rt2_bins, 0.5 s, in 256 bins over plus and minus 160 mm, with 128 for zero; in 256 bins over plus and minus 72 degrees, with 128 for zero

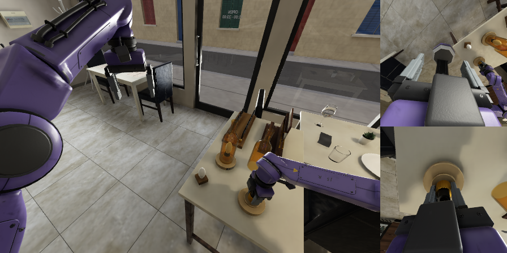R 374 -323 53, 0 0 -100, 98 -20 0, 36. L 578 90 456, 0 0 -100, 0 -100 0, 94. Base. Camera 135 -15 657, 77 -12 -62, -16 -99 0

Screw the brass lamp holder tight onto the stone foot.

0 128 127 128 129 128 86 254 128 128 128 128 128 128 0 128 128 128
